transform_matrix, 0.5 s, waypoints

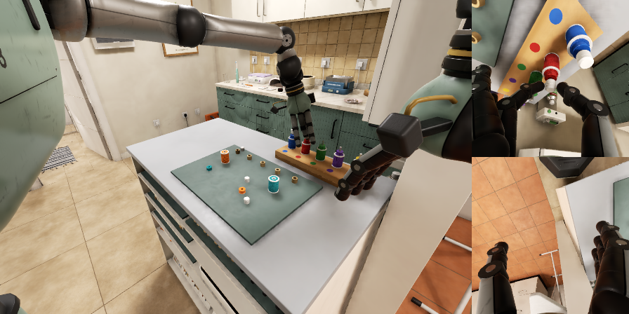R 446 -190 244, 0 0 -100, 0 100 0, 126, tips 0 -75 145, 23 74 147, 0 74 147, -23 74 147. L 732 267 115, 23 -25 -94, 71 71 -2, 18, tips 0 19 145, 23 -88 140, 0 -17 147, -23 -89 140. Base. Camera 211 -253 422, 36 79 -49, 90 -44 -5
right matrix: -1.000 0.000 -0.002 0.446 0.000 1.000 0.000 -0.190 0.002 0.000 -1.000 0.244; gripper: 0.126; thumb: 0.000 -0.075 0.145; index: 0.023 0.074 0.147; middle: 0.000 0.074 0.147; ring: -0.023 0.074 0.147
left matrix: -0.670 0.707 0.227 0.732 0.660 0.707 -0.255 0.267 -0.340 -0.021 -0.940 0.115; gripper: 0.018; thumb: 0.000 0.019 0.145; index: 0.023 -0.088 0.140; middle: 0.000 -0.017 0.147; ring: -0.023 -0.089 0.140
base: 0.000 0.000 0.000

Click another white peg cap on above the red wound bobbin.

right matrix: -1.000 0.000 -0.002 0.446 0.000 1.000 0.000 -0.190 0.002 0.000 -1.000 0.245
left matrix: -0.667 0.707 0.237 0.732 0.656 0.707 -0.262 0.267 -0.353 -0.019 -0.936 0.122; gripper: 0.026; thumb: 0.000 0.023 0.145; index: 0.023 -0.102 0.130; middle: 0.000 -0.021 0.147; ring: -0.023 -0.101 0.130
base: 0.000 0.001 0.000
